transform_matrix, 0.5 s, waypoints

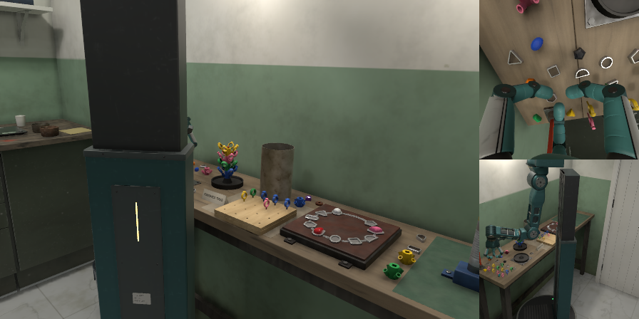R 381 28 900, 0 2 -100, -16 99 2, 24, tips 0 -20 136, 18 10 137, -17 10 136. Base. Camera -918 -278 1254, 96 5 -27, 6 -100 3
matrix: -0.987 -0.162 0.004 0.381 -0.162 0.987 0.018 0.028 -0.007 0.017 -1.000 0.900; gripper: 0.024; thumb: 0.000 -0.020 0.136; index: 0.018 0.010 0.137; middle: -0.017 0.010 0.136
base: 0.000 0.000 0.000

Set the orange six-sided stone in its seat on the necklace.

matrix: -0.981 0.191 0.004 0.423 0.191 0.982 0.000 -0.016 -0.004 0.001 -1.000 0.877; index: 0.017 0.010 0.137
